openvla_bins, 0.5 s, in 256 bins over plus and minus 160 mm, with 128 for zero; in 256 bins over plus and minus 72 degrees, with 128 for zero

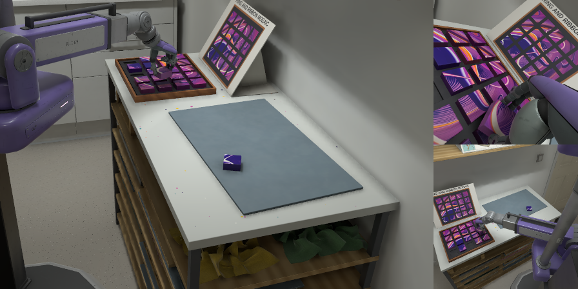R -195 -271 1927, -5 87 50, 74 -30 60, 44, tips 16 16 122, 24 75 123, 7 75 123, -8 29 64, -17 31 56. Base. Camera 827, 5 -86 -50

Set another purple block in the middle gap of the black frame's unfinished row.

64 106 178 127 154 143 81 128 128 128 128 128 128 128 128 128 128 128 128 128 128 128 128 128 128
